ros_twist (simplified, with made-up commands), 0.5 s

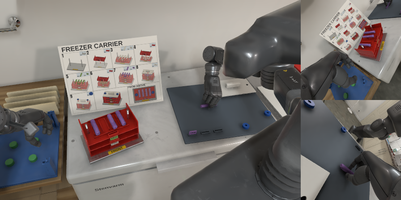R 453 -391 23, 8 19 -98, -92 39 0, 4, tips 15 32 124, 16 59 126, 7 44 69, -10 41 61, -21 40 55. L 514 281 193, 0 0 -100, -68 73 0, 31, tips 15 -24 124, 23 -70 125, 6 -70 125, -10 -40 66, -21 -39 60. Base. Camera -43 246 782, 61 -39 -69, -54 -84 0

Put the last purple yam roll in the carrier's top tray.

right_twist: {linear: {x: 0.011, y: 0.060, z: 0.085}, angular: {x: 0.00, y: 0.00, z: -0.17}}
right_gripper: {position: 0.000}
right_thumb: {thumb_x: 0.000, thumb_y: 0.000, thumb_z: 0.000}
right_index: {index_x: 0.000, index_y: 0.000, index_z: 0.000}
right_middle: {middle_x: 0.000, middle_y: 0.000, middle_z: 0.000}
right_ring: {ring_x: 0.000, ring_y: 0.000, ring_z: 0.000}
right_little: {little_x: 0.000, little_y: 0.000, little_z: 0.000}
left_twist: {linear: {x: 0.000, y: -0.001, z: 0.000}, angular: {x: 0.00, y: 0.00, z: 0.00}}
left_gripper: {position: 0.031}
left_thumb: {thumb_x: 0.000, thumb_y: 0.000, thumb_z: 0.000}
left_index: {index_x: 0.000, index_y: 0.000, index_z: 0.000}
left_middle: {middle_x: 0.000, middle_y: 0.000, middle_z: 0.000}
left_ring: {ring_x: 0.000, ring_y: 0.000, ring_z: 0.000}
left_little: {little_x: 0.000, little_y: 0.000, little_z: 0.000}
cmd_vel: {linear: {x: 0.000, y: 0.000}, angular: {z: 0.000}}
